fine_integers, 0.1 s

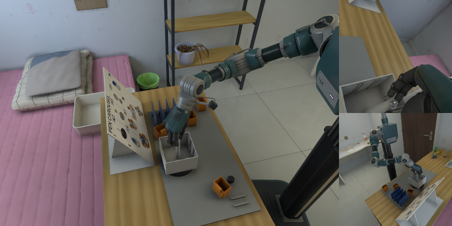R 586 38 159, 2 0 -100, 57 82 1, 20, tips 15 28 124, 24 64 126, 7 63 126, -10 42 57, -22 41 51. Base. Camera 593 612 884, 3 -71 -71, -100 -2 -2
58600,3788,15927,9418,29824,125,2000,1479,2831,12438,2438,6377,12568,650,6285,12576,-1033,4170,5652,-2212,4112,5099,0,0,0

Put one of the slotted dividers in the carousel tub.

58971,2967,19265,9686,29759,1,2892,1485,2522,12435,2432,6875,12567,650,6942,12532,-1027,4060,6156,-2151,3961,5404,0,-1,1
